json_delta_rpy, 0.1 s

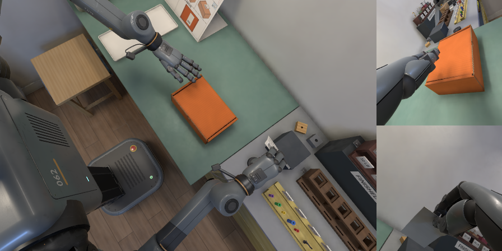R 604 -308 979, 79 2 -61, 61 0 79, 0, tips 17 44 122, 24 56 124, 6 55 125, -13 51 120. L 516 147 899, 8 -12 -99, -54 83 -14, 28, tips 58 -103 74, 33 -143 96, 6 -153 102, -22 -144 97. Base. Camera 317 -180 1595, 18 16 -97, 82 -56 6

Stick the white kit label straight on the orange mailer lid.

{"right": {"position": {"x": -4.6, "y": 23.1, "z": 0.8}, "rotation": {"roll": 0.2, "pitch": -0.1, "yaw": 0.0}}}
